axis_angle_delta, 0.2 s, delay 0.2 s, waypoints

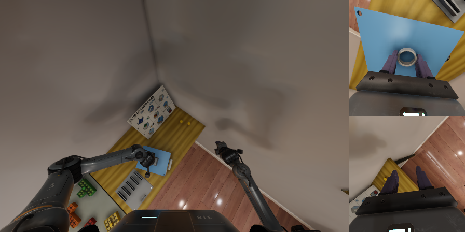R 316 -311 999, 36 -9 -93, -91 -26 -33, 48. L 226 155 923, 0 0 -100, 26 97 0, 48. Base. Head 0 69. Camera 216 0 1846, 36 0 -93, 0 -100 0

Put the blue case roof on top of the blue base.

right position: 0.0 0.0 0.0; rotation: -0.15 -0.02 0.99 0.8
left position: 0.0 0.0 -1.2; rotation: 0.15 -0.16 -0.98 0.7; gripper: 3.8
base: 0.0 0.0 0.0
head: -0.5 0.0
